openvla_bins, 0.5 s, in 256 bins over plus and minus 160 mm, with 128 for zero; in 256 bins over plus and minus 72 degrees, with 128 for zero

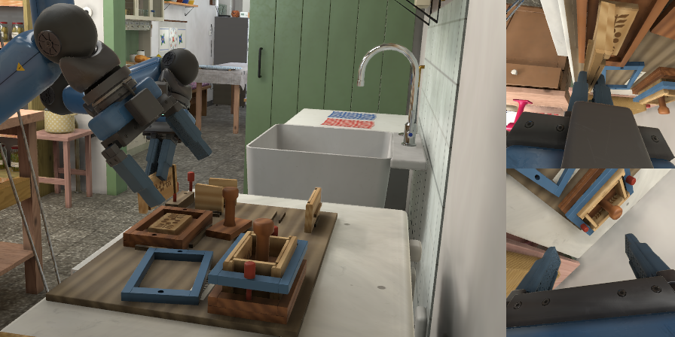R -101 5 785, 59 77 24, 53 -60 60, 94. L -181 7 1103, -16 94 -31, 95 6 -30, 12. Base. Camera 397, 4 -97 -23

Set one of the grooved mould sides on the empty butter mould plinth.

128 128 128 128 128 128 255 122 144 130 126 121 131 1 128 128 128
